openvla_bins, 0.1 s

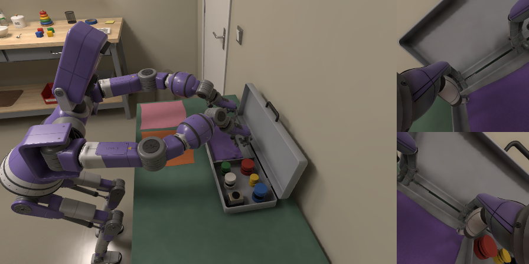R 190 53 1102, 12 75 65, 98 -21 6, 15, tips 15 32 124, 24 62 125, 6 62 125, -10 40 66. L 158 -60 1239, 12 75 65, -98 20 -5, 16, tips 15 -31 124, 24 -62 125, 6 -63 125, -10 -40 66. Base. Camera 1613, 0 -77 -64

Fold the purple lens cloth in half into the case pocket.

120 131 128 128 126 130 40 128 128 128 128 128 128 128 128 128 128 128 128 120 130 128 128 128 128 43 128 128 128 128 128 128 128 128 128 128 128 128 128 128 128
